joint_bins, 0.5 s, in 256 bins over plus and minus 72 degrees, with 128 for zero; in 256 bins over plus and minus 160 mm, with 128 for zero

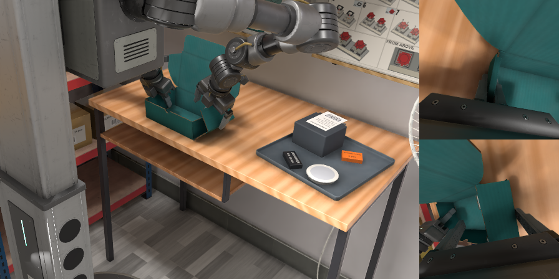R joints 76 25 -120 109 -26 -32 -19, 456 -59 884, 27 43 -86, -3 -89 -45, 110. L joints 58 28 -99 100 -50 -56 -37, 494 163 825, 47 -1 -88, -2 -100 0, 9. Torso joints 860. Base. Camera -614 -887 1584, 68 52 -51, 63 -77 5

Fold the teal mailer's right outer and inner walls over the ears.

116 132 132 129 164 111 102 198 128 128 128 128 128 128 128 16 128 128 128 128
